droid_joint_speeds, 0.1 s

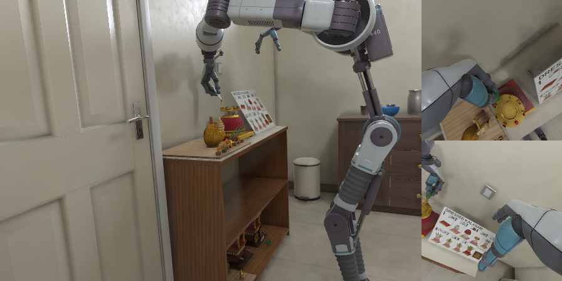R joints 95 88 -52 117 85 -83 29, 549 -487 1335, 0 0 -100, 100 0 0, 119, tips 21 -14 152, 30 130 154, 6 130 155. L joints 117 12 -111 75 103 -70 55, 739 -105 1092, -50 0 -86, -86 11 50, 0, tips 21 -48 154, 33 -68 155, 9 -65 155. Torso joints 534. Base. Camera -133 1552 1119, 48 -86 -16, -87 -48 -6

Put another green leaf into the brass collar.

[0.00, 0.01, 0.00, -0.01, 0.00, 0.01, -0.01, 0.00, 0.000, 0.000, 0.000, 0.000, 0.000, 0.000, 0.000, 0.000, 0.000, 0.00, -0.08, -0.04, -0.08, 0.01, -0.10, 0.08, 1.00, 0.000, 0.000, 0.000, 0.000, 0.000, 0.000, 0.000, 0.000, 0.000, 0.000, 0.000, 0.000, 0.00]
